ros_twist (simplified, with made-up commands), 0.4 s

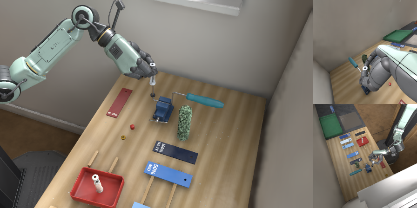R 640 61 217, 71 15 -68, 21 -98 0, 5, tips 23 38 128, 24 70 131, 8 54 76, -13 51 68. Base. Camera 611 -632 859, 3 64 -76, 100 -6 -1

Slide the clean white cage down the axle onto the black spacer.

twist: {linear: {x: -0.001, y: 0.001, z: -0.109}, angular: {x: 0.00, y: 0.00, z: 0.00}}
gripper: {position: 0.000}
thumb: {thumb_x: 0.000, thumb_y: 0.000, thumb_z: 0.000}
index: {index_x: 0.000, index_y: 0.000, index_z: 0.000}
middle: {middle_x: 0.000, middle_y: 0.000, middle_z: 0.000}
ring: {ring_x: 0.000, ring_y: 0.000, ring_z: 0.000}
cmd_vel: {linear: {x: 0.000, y: 0.000}, angular: {z: 0.000}}
